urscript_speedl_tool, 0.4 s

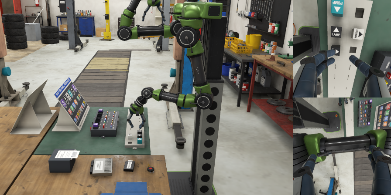R 50 146 2040, 0 100 0, -100 0 -2, 126, tips 0 -75 146, 12 74 147, -12 74 147. L -53 786 1666, 0 100 -1, -100 -1 -2, 35, tips 0 27 146, 12 -26 147, -12 -26 147. Base. Camera 1647, 1 33 94, 100 -2 0

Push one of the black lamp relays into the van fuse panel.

speedl(in_tool([0.000, 0.001, 0.000, 0.00, 0.00, 0.00]), a=5) # right
rq_move(0) # right
set_thumb([0.000, 0.000, 0.000]) # right
set_index([0.000, 0.000, 0.000]) # right
set_middle([0.000, 0.000, 0.000]) # right
speedl(in_tool([0.002, -0.019, 0.053, 0.00, 0.00, 0.00]), a=5) # left
rq_move(184) # left
set_thumb([0.000, 0.000, 0.000]) # left
set_index([0.000, 0.000, 0.000]) # left
set_middle([0.000, 0.000, 0.000]) # left
set_base([0.000, 0.000, 0.000])
